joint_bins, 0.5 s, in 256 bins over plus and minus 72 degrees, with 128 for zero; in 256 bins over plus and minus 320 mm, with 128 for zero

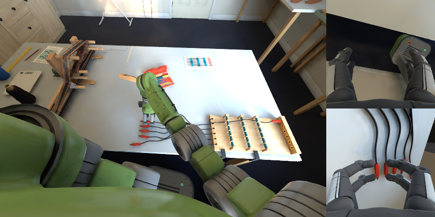R joints -44 21 44 32 134 141 -19, 400 165 779, -26 -5 -97, -95 -17 26, 23, tips 18 -19 131, 18 19 130, -18 19 130, -18 -20 131. L joints 87 -45 80 79 117 152 141, 94 499 821, 0 0 -100, 37 -93 0, 126, tips 18 74 147, 18 -74 147, -18 -74 147, -18 74 147. Torso joints 632. Base. Camera 97 18 1463, 50 12 -86, 23 -97 0

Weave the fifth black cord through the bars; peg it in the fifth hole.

128 132 116 130 136 116 135 39 128 129 128 128 127 128 128 127 128 128 129 128 128 128 128 128 128 128 128 255 128 128 128 128 128 128 128 128 128 128 128 128 128 128 128 128
